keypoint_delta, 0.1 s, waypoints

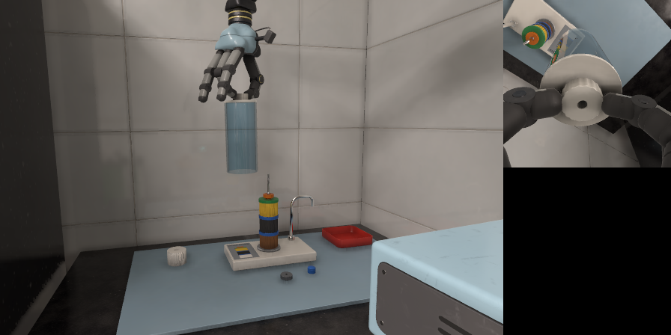R -31 -66 859, -3 100 -4, -63 -5 -78, 33, tips 0 -34 158, 30 95 177, 0 23 160, -30 95 177. Camera 415, 0 13 99, 100 1 0

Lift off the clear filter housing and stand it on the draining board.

R457548446491499491510501513t500508497i500500500m500488495r500500500
